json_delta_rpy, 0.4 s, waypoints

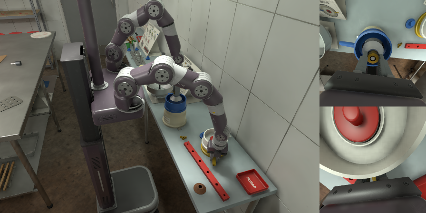R 467 -332 818, 6 14 -99, 89 -46 -1, 19. L 382 49 1027, 0 -1 -100, -6 -100 1, 31. Base. Camera -42 -945 1688, 25 77 -58, 95 -30 1

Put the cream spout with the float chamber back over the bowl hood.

{"right": {"position": {"x": 0.1, "y": 0.1, "z": 0.0}, "rotation": {"roll": -0.1, "pitch": -0.1, "yaw": 0.0}, "grip": 0.00}, "left": {"position": {"x": -0.1, "y": 0.5, "z": -0.7}, "rotation": {"roll": 0.4, "pitch": -0.2, "yaw": -0.7}, "grip": 0.45}, "base": {"forward": -0.1, "left": 0.0, "turn_left": 0.0}}
